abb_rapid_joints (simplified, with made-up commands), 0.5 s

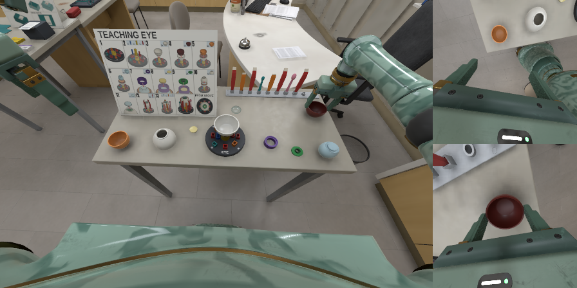R joints 81 38 -66 48 106 -109 52, 623 -406 46, 0 0 -100, -17 -98 0, 77. L joints 136 76 -102 120 157 -133 70, 382 361 269, 0 0 -100, -41 -91 0, 110. Torso joints 280. Base. Camera 158 3 479, 52 2 -86, 4 -100 0
T_ROB_R: MoveAbsJ [81.4,38.2,-66.1,48.3,105.9,-108.6,52.0], v10, fine, tool0;
T_ROB_R: g_MoveTo 77.2;
T_ROB_L: MoveAbsJ [135.8,76.2,-102.5,120.0,157.4,-132.7,69.6], v10, fine, tool0;
T_ROB_L: g_MoveTo 110.0;
Set_torso [279.7];
Set_base [0.0,0.0,0.0];

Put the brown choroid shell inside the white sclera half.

T_ROB_R: MoveAbsJ [82.6,39.8,-66.4,54.3,108.7,-112.4,58.1], v50, fine, tool0;
T_ROB_R: g_MoveTo 72.2;
T_ROB_L: MoveAbsJ [135.8,76.2,-102.5,120.0,157.5,-132.7,69.6], v10, fine, tool0;
Set_base [0.0,0.2,0.0];
